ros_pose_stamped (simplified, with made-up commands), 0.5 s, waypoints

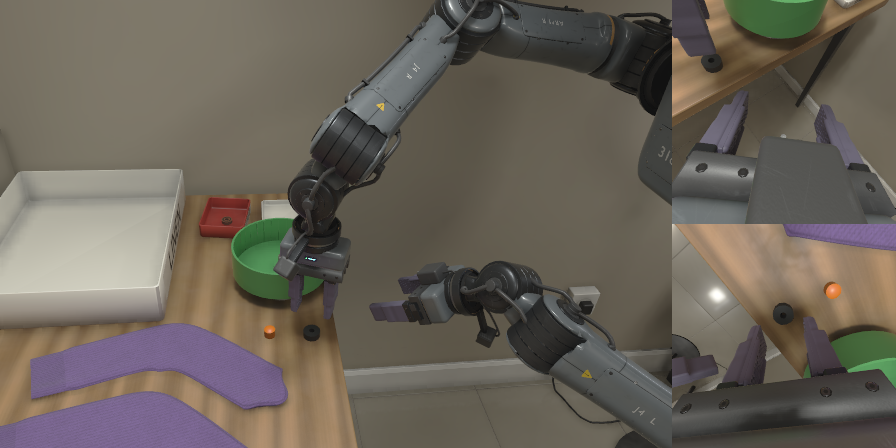R 607 -83 67, 1 0 -100, 91 -42 1, 42. L 471 -93 57, 55 -61 -57, -75 -67 0, 75. Base. Camera 716 547 649, -18 -81 -56, -98 18 5
right_pose: {position: {x: 0.6066, y: -0.0831, z: 0.0674}, orientation: {x: 0.843, y: 0.538, z: 0.004, w: 0.003}}
right_gripper: {position: 0.0420}
left_pose: {position: {x: 0.4713, y: -0.0933, z: 0.0565}, orientation: {x: 0.809, y: -0.361, z: 0.423, w: 0.191}}
left_gripper: {position: 0.0747}
base: {forward: 0.0000, left: 0.0000, turn_left: 0.000}

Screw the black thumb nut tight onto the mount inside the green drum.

right_pose: {position: {x: 0.6068, y: -0.0820, z: 0.0138}, orientation: {x: 0.867, y: 0.498, z: 0.001, w: -0.003}}
left_pose: {position: {x: 0.4710, y: -0.0942, z: 0.0567}, orientation: {x: 0.809, y: -0.361, z: 0.423, w: 0.191}}
left_gripper: {position: 0.0741}
base: {forward: -0.0001, left: -0.0001, turn_left: 0.000}
